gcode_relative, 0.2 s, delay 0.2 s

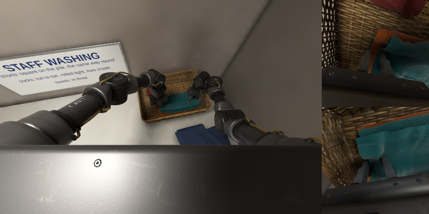R 583 -235 47, 2 0 -100, -26 97 0, 35. L 524 17 39, 3 1 -100, 26 -96 0, 25. Base. Head 0 63. Camera 113 0 817, 45 0 -89, 0 -100 0

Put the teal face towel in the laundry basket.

T1 G91 G1 X-0.3 Y0.5 Z10.8 A0.2 B-0.7 C0.0 S34.6
T2 G91 G1 X-1.7 Y0.0 Z11.5 A0.0 B-0.3 C0.0 S24.5
